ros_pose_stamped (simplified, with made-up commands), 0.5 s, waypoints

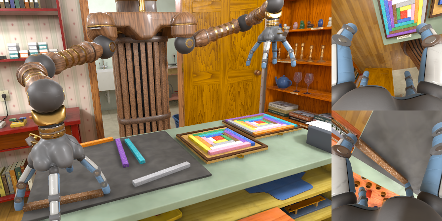R 841 -450 28, 0 0 -100, 6 100 0, 195, tips 0 -110 179, 137 0 165, 0 111 179, -134 0 167. L 465 553 298, 0 0 -100, 57 -82 0, 195, tips 0 110 179, 110 0 179, 0 -110 179, -110 0 179. Camera 1461 -349 418, -91 30 -27, 32 95 -4
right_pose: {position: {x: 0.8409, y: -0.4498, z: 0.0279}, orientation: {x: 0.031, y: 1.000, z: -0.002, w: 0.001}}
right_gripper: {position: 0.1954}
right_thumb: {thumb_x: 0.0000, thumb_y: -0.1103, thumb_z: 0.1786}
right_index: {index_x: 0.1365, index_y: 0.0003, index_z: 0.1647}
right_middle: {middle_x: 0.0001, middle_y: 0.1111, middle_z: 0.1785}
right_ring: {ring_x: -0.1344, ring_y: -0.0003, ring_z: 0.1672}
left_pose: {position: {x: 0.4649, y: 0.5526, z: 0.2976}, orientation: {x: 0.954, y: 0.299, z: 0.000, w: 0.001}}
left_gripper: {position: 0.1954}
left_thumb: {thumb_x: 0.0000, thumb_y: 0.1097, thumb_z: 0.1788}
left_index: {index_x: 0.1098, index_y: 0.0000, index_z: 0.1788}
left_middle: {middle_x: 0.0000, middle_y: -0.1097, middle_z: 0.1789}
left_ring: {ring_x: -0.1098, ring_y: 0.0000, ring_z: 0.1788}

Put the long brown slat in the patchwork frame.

right_pose: {position: {x: 0.8366, y: -0.4407, z: 0.0617}, orientation: {x: 0.027, y: 1.000, z: 0.001, w: -0.001}}
right_gripper: {position: 0.1874}
right_thumb: {thumb_x: 0.0000, thumb_y: -0.1036, thumb_z: 0.1810}
right_index: {index_x: 0.1242, index_y: 0.0003, index_z: 0.1724}
right_middle: {middle_x: 0.0001, middle_y: 0.1016, middle_z: 0.1819}
right_ring: {ring_x: -0.1340, ring_y: -0.0003, ring_z: 0.1673}
left_pose: {position: {x: 0.4653, y: 0.5530, z: 0.2973}, orientation: {x: 0.954, y: 0.300, z: 0.000, w: 0.001}}
